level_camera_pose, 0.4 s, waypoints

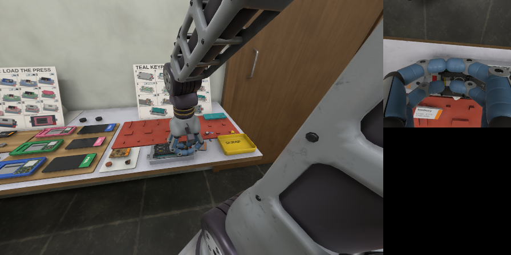R -20 325 336, 1 100 3, -96 2 -27, 0, tips 18 -8 130, 18 6 130, -18 11 131, -18 -12 131. Base. Head -41 34. Camera 368, 0 56 83, 100 0 0
R495581334501600503404502473000t500500500i500500500m500500500r500500500 B500500500 E500500

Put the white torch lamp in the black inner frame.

R495580334502600499403501474001t500501500i500498499m500495498r500505498
